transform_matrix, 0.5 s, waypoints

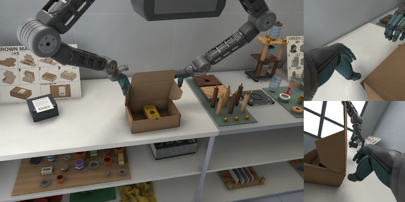R 103 -59 112, -8 45 -89, 31 86 41, 50, tips 15 14 124, 21 79 126, 4 79 126, -12 79 122. L 153 149 108, -23 -26 -94, -90 43 11, 50, tips 15 -14 125, 21 -79 125, 4 -79 125, -12 -80 122. Base. Camera -872 456 762, 77 -33 -55, -37 -93 5
right matrix: -0.947 0.310 -0.082 0.103 0.242 0.859 0.451 -0.059 0.210 0.407 -0.889 0.112; gripper: 0.050; thumb: 0.015 0.014 0.124; index: 0.021 0.079 0.126; middle: 0.004 0.079 0.126; ring: -0.012 0.079 0.122
left matrix: -0.372 -0.899 -0.233 0.153 -0.867 0.426 -0.259 0.149 0.332 0.106 -0.937 0.108; gripper: 0.050; thumb: 0.015 -0.014 0.125; index: 0.021 -0.079 0.125; middle: 0.004 -0.079 0.125; ring: -0.012 -0.080 0.122
base: 0.000 0.000 0.000

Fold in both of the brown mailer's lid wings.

right matrix: -0.840 0.542 0.028 0.095 0.469 0.698 0.541 -0.061 0.273 0.468 -0.841 0.117; gripper: 0.051; index: 0.022 0.079 0.126
left matrix: -0.699 -0.703 -0.134 0.132 -0.599 0.677 -0.428 0.173 0.392 -0.219 -0.894 0.115; thumb: 0.015 -0.013 0.125
